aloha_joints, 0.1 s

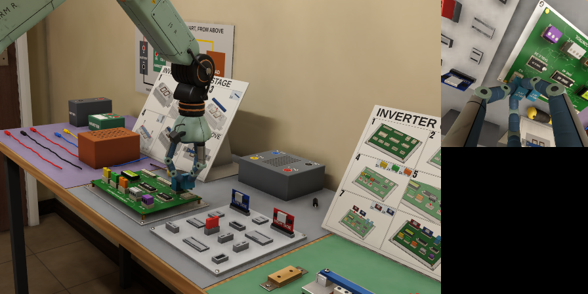R joints -6 38 89 -1 45 -82, 536 60 74, 0 0 -100, 1 100 0, 17, tips 0 -7 145, 19 10 145, -19 9 146. Torso joints 268. Base. Camera -107 -766 451, 64 72 -28, 75 -65 5
[-0.108, 0.665, 1.548, -0.024, 0.788, -1.437, 0.12, 0.000, -0.007, 0.145, 0.019, 0.010, 0.145, -0.019, 0.009, 0.146, 0.268, 0.000, 0.000, 0.000]

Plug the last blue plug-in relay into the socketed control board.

[-0.101, 0.667, 1.546, -0.005, 0.792, -1.462, 0.02, 0.000, 0.004, 0.139, 0.002, 0.001, 0.136, -0.001, 0.000, 0.136, 0.268, 0.000, 0.000, 0.000]
